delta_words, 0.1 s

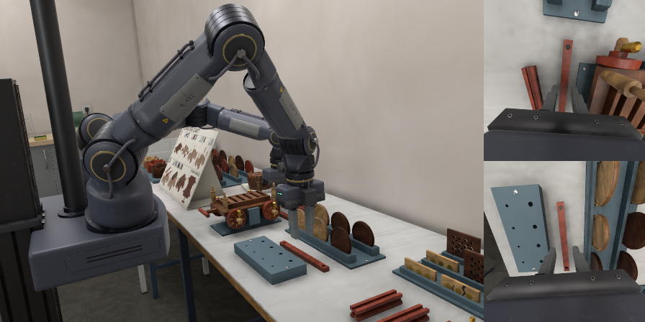R 118 371 911, -1 100 0, 89 0 45, 32. L 93 404 1229, -7 100 -3, -90 -8 -43, 26. Base. Camera 440, -2 20 98, 100 8 0

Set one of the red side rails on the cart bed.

R right 0 tipaway 0 L down 18 tipaway 0 B500500500
